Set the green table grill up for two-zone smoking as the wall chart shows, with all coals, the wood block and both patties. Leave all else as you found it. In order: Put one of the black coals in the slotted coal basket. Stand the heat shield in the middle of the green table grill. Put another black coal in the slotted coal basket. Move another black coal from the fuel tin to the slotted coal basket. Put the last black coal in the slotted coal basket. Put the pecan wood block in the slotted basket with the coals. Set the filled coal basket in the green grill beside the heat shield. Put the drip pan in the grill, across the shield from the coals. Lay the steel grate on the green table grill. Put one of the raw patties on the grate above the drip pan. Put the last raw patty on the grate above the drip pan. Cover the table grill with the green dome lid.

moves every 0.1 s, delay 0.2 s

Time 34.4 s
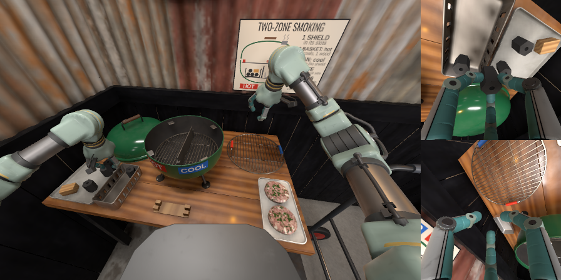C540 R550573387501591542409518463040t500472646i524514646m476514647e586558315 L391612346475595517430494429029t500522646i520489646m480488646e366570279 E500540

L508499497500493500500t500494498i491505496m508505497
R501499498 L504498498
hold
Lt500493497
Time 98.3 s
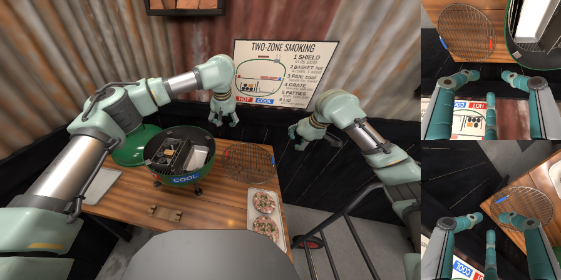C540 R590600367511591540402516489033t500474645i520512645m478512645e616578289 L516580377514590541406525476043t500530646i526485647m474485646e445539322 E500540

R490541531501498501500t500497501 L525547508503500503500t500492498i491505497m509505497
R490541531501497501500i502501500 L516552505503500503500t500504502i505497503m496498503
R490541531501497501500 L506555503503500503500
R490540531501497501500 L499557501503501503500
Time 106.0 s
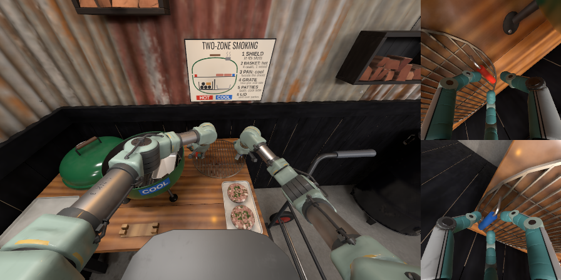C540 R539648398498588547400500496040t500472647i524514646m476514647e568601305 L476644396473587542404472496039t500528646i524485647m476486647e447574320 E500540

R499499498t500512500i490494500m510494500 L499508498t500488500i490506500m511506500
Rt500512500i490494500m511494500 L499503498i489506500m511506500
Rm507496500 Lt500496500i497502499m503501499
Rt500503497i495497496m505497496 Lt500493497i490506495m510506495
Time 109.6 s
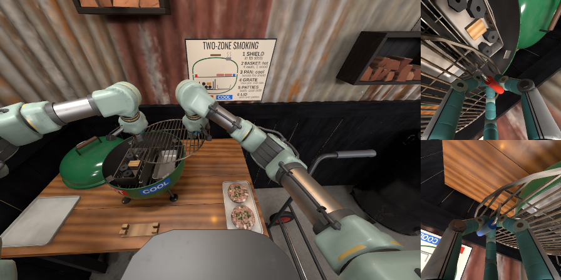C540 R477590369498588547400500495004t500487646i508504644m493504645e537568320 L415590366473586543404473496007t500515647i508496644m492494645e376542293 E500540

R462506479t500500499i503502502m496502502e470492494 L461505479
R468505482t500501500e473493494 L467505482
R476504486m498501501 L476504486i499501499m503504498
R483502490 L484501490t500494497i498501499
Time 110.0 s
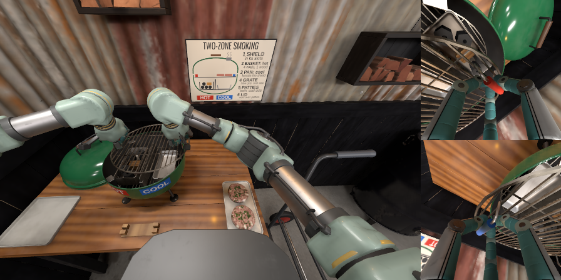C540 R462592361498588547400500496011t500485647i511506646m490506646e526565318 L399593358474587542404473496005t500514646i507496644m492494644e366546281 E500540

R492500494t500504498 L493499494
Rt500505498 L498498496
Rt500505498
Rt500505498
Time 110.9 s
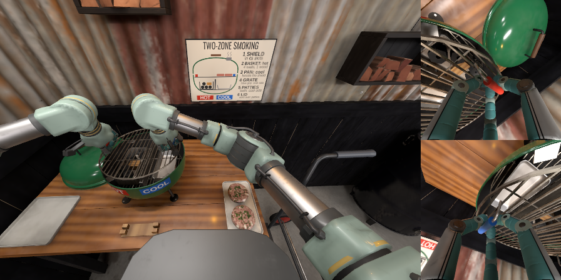C540 R455594359498588547400500495012t500486647i512507647m489507647e522565317 L392594355473587542404473495005t500514646i507497643m493494644e363547276 E500540

Rt500506497
hold
R501498498 L503498499
R501504498 L503504500
R502512499 L503511501
R502517500t500506497 L504517502m503504498
R502517500m499499499 L504518502
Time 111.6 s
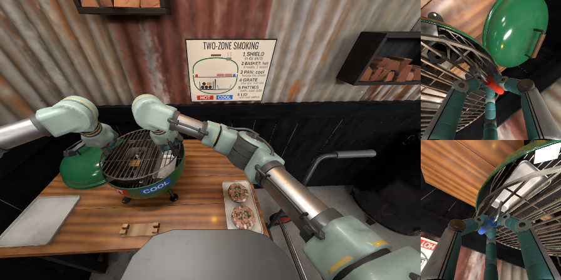C540 R456596359498588547400500495011t500486647i512507647m489507647e522566317 L392596356473587542404473495005t500514646i507497643m493494644e363548277 E500540

R502517500 L504518501
R502517499 L503516500
R501515497m499499500 L503515498
R501512496t500501498i504502500m495502500 L503513497m503503498
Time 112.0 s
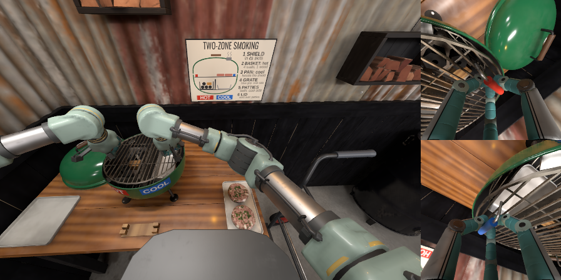C540 R456604359498588547400500495011t500487646i512507647m488507646e523571316 L393604356473587542404472495005t500515646i507497643m493494644e363551277 E500540

R501506496t500490498i511506500m486507500 Lt500499499i503498501m498500500
Rt500487498i512507500m484508500 Lt500507500i511493503m489495502
Rt500487499m491505500 L502498498t500513501i516490503m484492502
R502498499t500493501m498502500 Lt500513501i514491502m485492502
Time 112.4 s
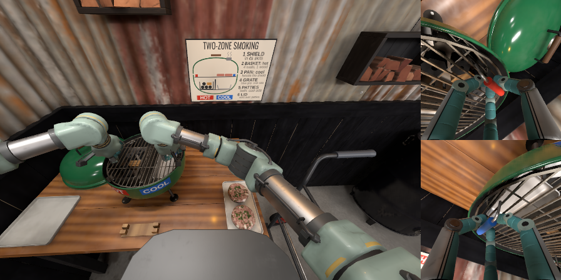C540 R456607359498588547400500495031t500478645i520511646m478512646e523574316 L393608356473587542404473495010t500516646i510495644m490494645e363553278 E500540

Rt500498502 Lt500507500m491495501
Ri503501501 Li508495502
Ri503501501m501500501 Li508495502
Ri504502501 Li508495502
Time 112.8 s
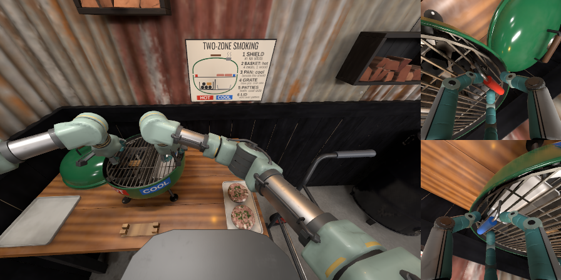C540 R456607359498588547400500495039t500472646i523513646m475514646e523574316 L393607356473586542404473495036t500528646i520489645m476486647e363553278 E500540

Li508495502
R501494499 L501495499i509494503
R501485499 L501486499
R502475499 L501477499i508494503
R502468498i499500500 L501469499i502498501
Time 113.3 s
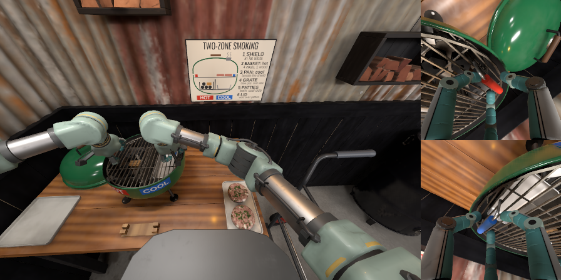C540 R456605359498588547400500495041t500472646i526515647m476514647e523572316 L393606356473587542404472496041t500528646i526485647m476486647e363552278 E500540

R509464497500500499500t500491500i506504500m492504500 L503464504501497497500t500505500i501500499m495498500
R519461496500498498500t500483500i513508500m485508500 L507461514502491492500i500501498
R534467495500497497500t500477500i520511500m479512500e526480510 L513468528503486488500i500501499
R547481494499496497500t500475500i523513500m477513500 L518481541504484487500
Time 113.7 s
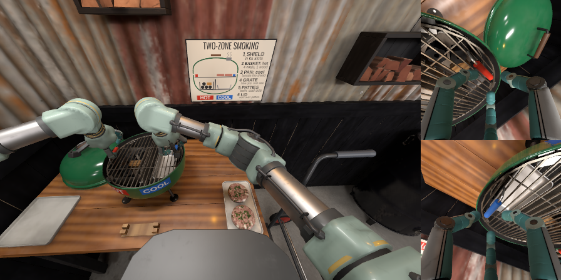C540 R459593359499588547400501495056t500463647i531518647m470517647e525563319 L394594358475587542403477491048t500531646i529483647m473485647e364547279 E500540

R556494493499496497500t500482500m483510499 L522494550504484487500
R560499493499495497500 L523500553504484487500
R560500492499495496500 L522501551504483486500
R559500491499496496500 L519500546504483486500
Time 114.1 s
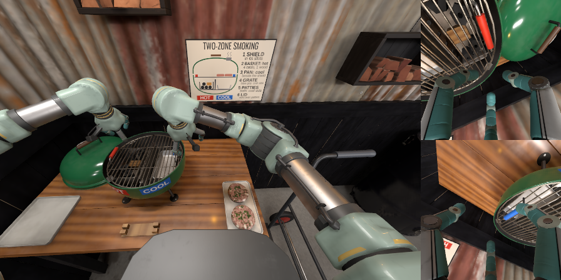C540 R477589356499589546401505489106t500439647i553530647m448530647e544560322 L401590376482589541405494470050t500533646i529483647m471484647e374545292 E500540

R558500490499496496500 L515500538503483486500
R559500490499496497500 L512499527503483486500
R559500491498496497500 L508499516503478485500
R559500492498496496500 L504499507504469484500
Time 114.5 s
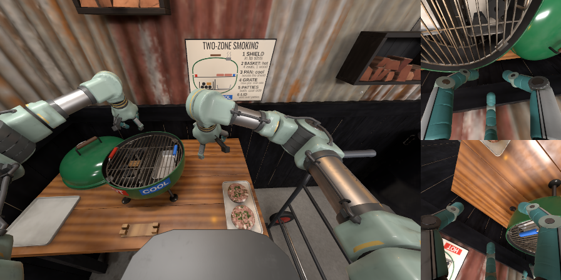C540 R499589353501589546402509483108t500438647i554531647m446531646e565558321 L407590391489591541414513450050t500533646i529483647m471484647e385546303 E500540

R559500492499496496500e550508484 L501498501505461482500
R559500492499496496500 L500498499505457481500e503495502
R559500492499495497500 L500498498505456480500
R559499492499495497500 L501498498504456480500
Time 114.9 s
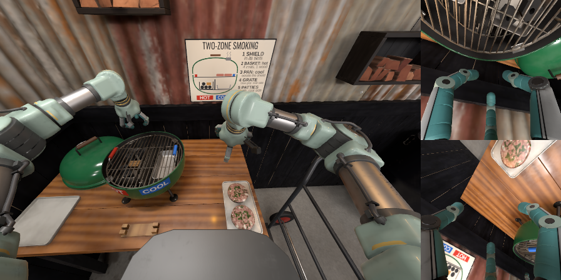C540 R521589350502590545403513478108t500438647i554531647m446531646e585559315 L408591393491591541450532419050t500533646i529483647m471484647e386545304 E500540

R559500492499496497500 L501498498503465484500
R559500492499496496500e542513470 L501498499502480491500
R556500492499496496500e539515469
R552500492499496497500e532514470
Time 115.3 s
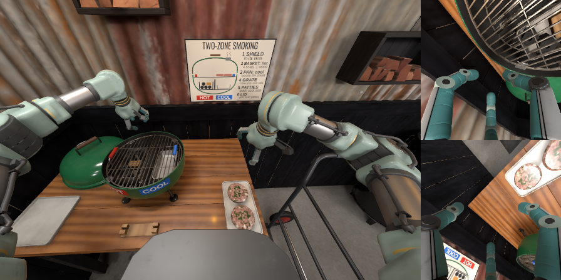C540 R543590348503590544406517471108t500438647i554531647m446531646e604563304 L408590393491591541498541409050t500533646i529483647m471484647e386544304 E500540

R543499494499496497500
R532499495499496497500
R519499497499496497500
R508499498
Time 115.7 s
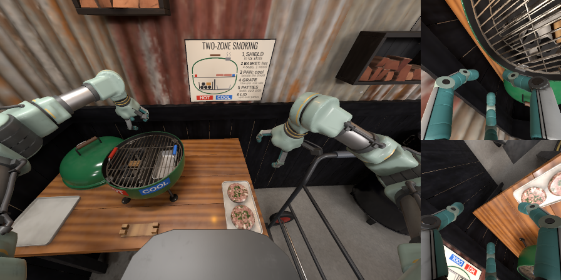C540 R560590346504590542408520466108t500438647i554531647m446531646e615566294 L407590394491591541499541409050t500533646i529483647m471484647e386544304 E500540

R502499499
hold
L500499498
hold
hold
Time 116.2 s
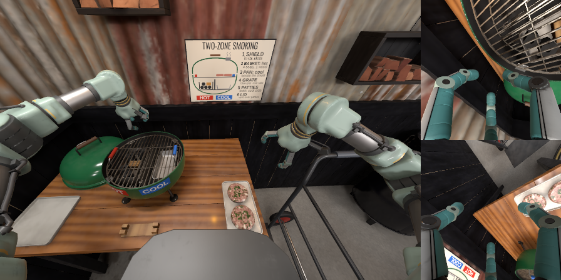C540 R562590346504591542409521464108t500438647i554531647m446531646e616567292 L408591393491591541499541409050t500533646i529483647m471484647e386544304 E500540

hold
R501499499 L502499499
hold
hold
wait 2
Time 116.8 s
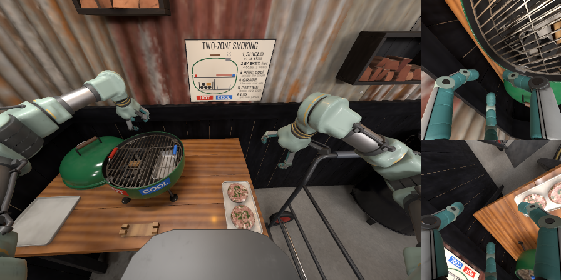C540 R562590346504591542409521464108t500438647i554531647m446531646e616567292 L408591394491591541499541409050t500533646i529483647m471484647e386544304 E500540

B500506501
B499517502
B499530503
B499541504
B498550506
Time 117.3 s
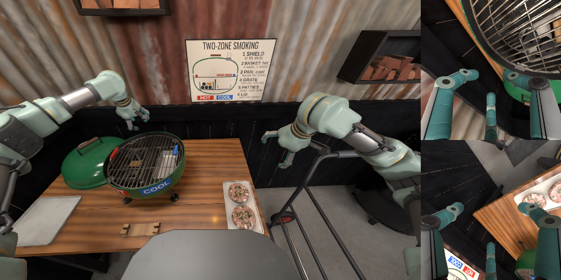C540 R562591346504591542409520464108t500438647i554531647m446531646e612567292 L407590393490591541498541409050t500533646i529483647m471484647e381544303 E500540

B497557507
B497561507
B498563507
B498561507
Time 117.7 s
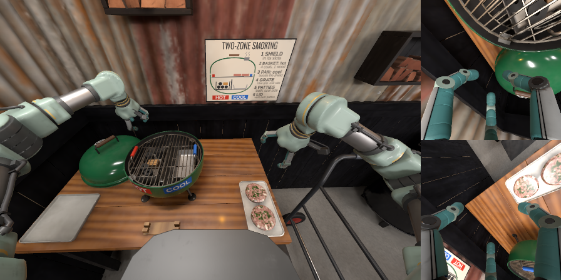C540 R562590346504591542409521464108t500438647i554531647m446531646e613567292 L407591393491591541499541409050t500533646i529483647m471484647e382544303 E500540

B498557507
B498552506
B498544505
B499533504
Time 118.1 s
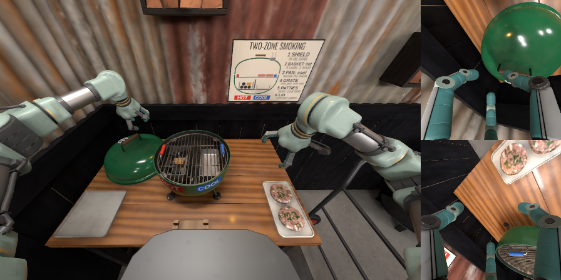C540 R563590346505591542409521464108t500438647i554531647m446531646e615567292 L408591394491591541499541409050t500533646i529483647m471484647e384544304 E500540

B499521503
B500510501
hold
hold
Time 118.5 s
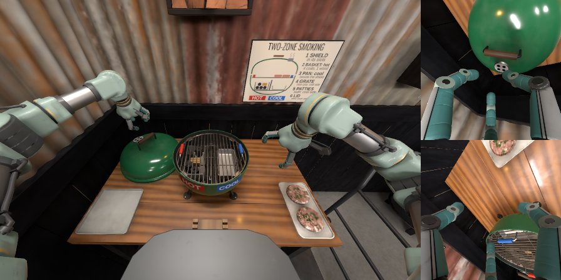C540 R564590346505591542409522464108t500438647i554531647m446531646e619567292 L409591394492591541499541409050t500533646i529483647m471484647e388544304 E500540

hold
hold
hold
hold
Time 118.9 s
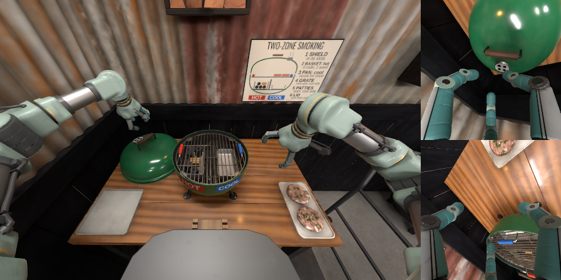C540 R562591346504591542409521464108t500438647i554531647m446531646e616567292 L408591394491591541499541409050t500533646i529483647m471484647e385544304 E500540

hold
hold
R506505494498507503500
R511512488497514506500
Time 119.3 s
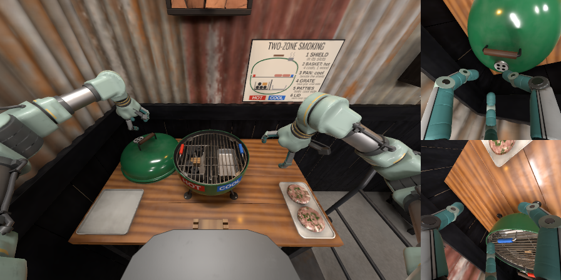C540 R562590346504591542409521464108t500438647i554531647m446531646e617567292 L408591394491591541499541409050t500533646i529483647m471484647e386544304 E500540

R515517483496518508500
R517519482496519509500
R518520482495519509500
R518520482495519508500
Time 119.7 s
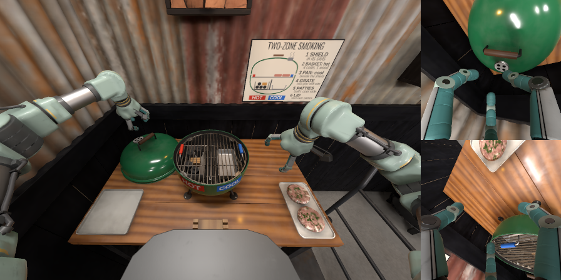C540 R566595341504592538403513479108t500438647i554531647m446531646e621568286 L408591394491591541499541409050t500533646i529483647m471484647e386544304 E500540

R518520482495519507500
R517521482495520507500
R517521482495520507500e511507479
R517520482495520506500e511506479
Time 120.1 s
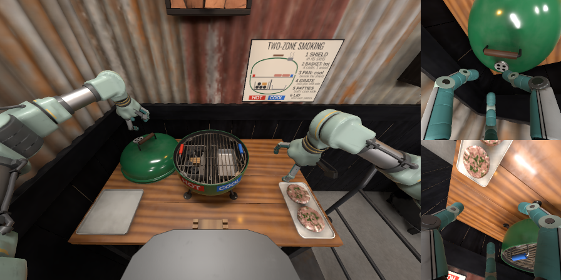C540 R573604335503595531400502504108t500438647i554531647m446531646e627570278 L408591394491591541499541409050t500533646i529483647m471484647e386544304 E500540

R517520481495519505500e510506479
R517520482495519505500
R518520482495520505500
R518520482495520505500
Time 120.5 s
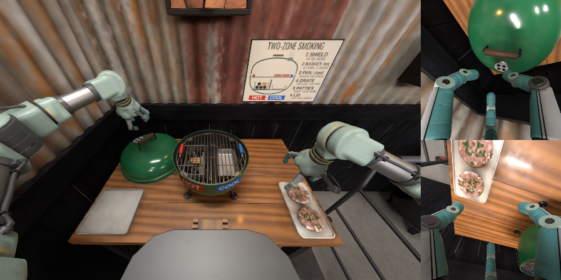C540 R579612328503597524405495530108t500438647i554531647m446531646e631571269 L408591394491591541499541409050t500533646i529483647m471484647e386544304 E500540

R517520482495520505500
R517521482495520504500
R517521482495520503500
R518520482495520503500
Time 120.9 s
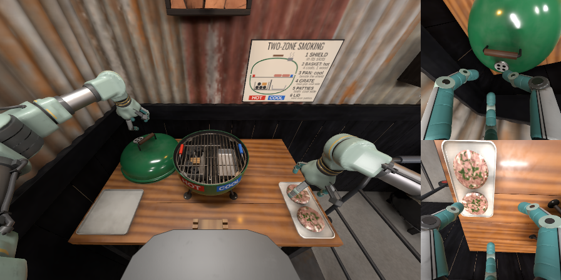C540 R586620322501599517416492554108t500438647i554531647m446531646e634571261 L408591394491591541499541409050t500533646i529483647m471484647e386544304 E500540

R517520482495520503500
R517520481494521503500
R517520481494521502500
R517520483495520502500
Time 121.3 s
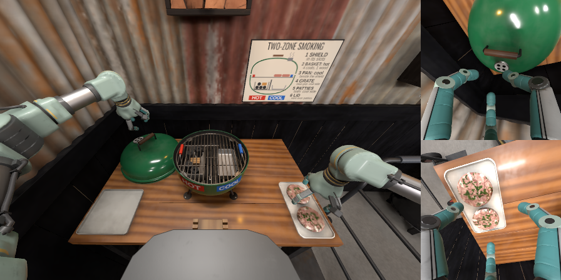C540 R593629315501600510433493574108t500438647i554531647m446531646e637569254 L408591394491591541499541409050t500533646i529483647m471484647e386544304 E500540

R515517485495520501500
R512513488495519501500
R506507492496513500500
hold
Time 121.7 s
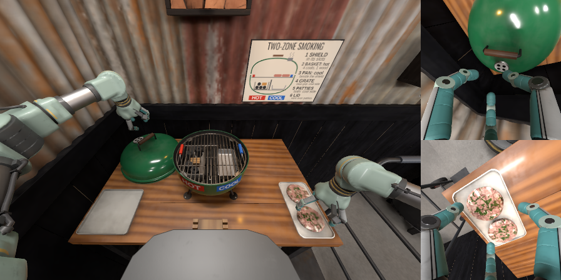C540 R599636309500600502456498590108t500438647i554531647m446531646e638567249 L408591394491591541499541409050t500533646i529483647m471484647e386544304 E500540

R499499499500501500500
hold
R500498499
hold
R500499499
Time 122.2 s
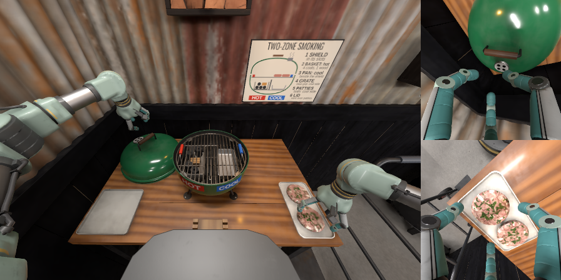C540 R600638308500600500463500593108t500438647i554531647m446531646e638567249 L408591394491591541499541409050t500533646i529483647m471484647e386544304 E500540

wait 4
R499499499
hold
hold
hold
R499507499
R498515499
R498521498
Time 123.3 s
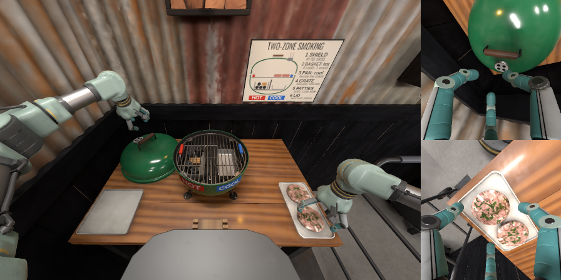C540 R600638308500600500463500593108t500438647i554531647m446531646e638567249 L408591394491591541499541409050t500533646i529483647m471484647e386544304 E500540

R498521498
R499520499
R499518499t500507500i498499499m504498500
R500516499t500508500i497498499m505497500
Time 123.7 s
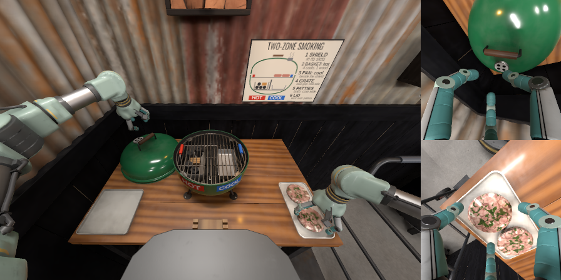C540 R599647307500600500463500593108t500438647i554531647m446531646e637571250 L408591394491591541499541409050t500533646i529483647m471484647e386544304 E500540

R500513499t500506500i496498500m505497500
R499508499t500501500i495497500m505497500
Ri495497500m505497500
Rt500501500i496497500m505497500
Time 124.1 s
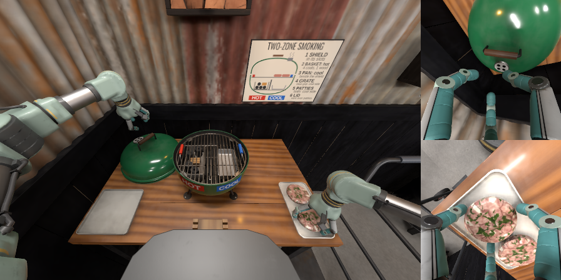C540 R599652308500600500463500593097t500444647i550529647m451528646e636574251 L408591394491591541499541409050t500533646i529483647m471484647e386544304 E500540

Rt500502500i495497500
Rt500504500m505497500
hold
Rt500504500
Rm501500500
Rt500504500
Ri499500500
R500499499t500501500i497498501m504498501
R500498499t500504500i493496500m508496500
R500491499
R498483500500499500500m507496500
R493471503500496500500i493496500m507496500
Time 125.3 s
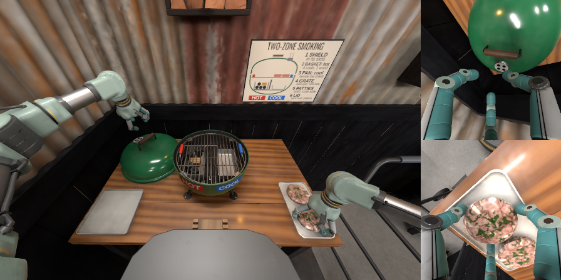C540 R599652307500600500463500593095t500445647i548528647m452528646e637574250 L408591394491591541499541409050t500533646i529483647m471484647e386544304 E500540

R486462507500492500500
R481453509500489500500t500505500
R477448511500486500500
R476445512500485500500
